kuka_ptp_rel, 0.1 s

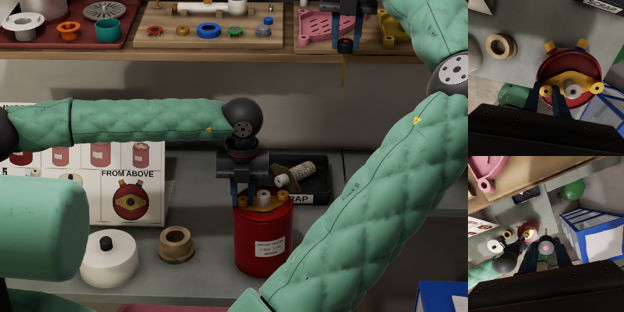R joints -44 142 51 73 -55 93 -155, 879 -375 526, 0 1 -100, 0 -100 -1, 30. L joints 93 10 -92 88 -88 88 -95, 768 -180 188, 0 0 -100, 13 -99 0, 23. Torso joints 638. Camera -481 -397 1182, 81 15 -57, 17 -98 -2

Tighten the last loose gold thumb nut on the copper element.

R: GRIP(0.0)
L: PTP_REL {A1 -0.17, A2 -0.06, A3 0.21, A4 -0.12, A5 -0.03, A6 0.20, A7 -11.63}
L: GRIP(0.0)
